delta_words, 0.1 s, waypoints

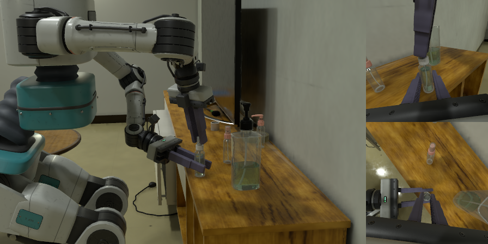R 42 368 1333, 18 96 21, 77 0 -64, 19. L 56 453 1327, 84 26 -47, -48 -1 -88, 31. Camera 485, 0 23 97, 100 2 0

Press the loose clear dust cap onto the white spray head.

R down 14 near 1 tipleft 1 close 17 L left 1 down 2 tipaway 1 cw 1 close 30
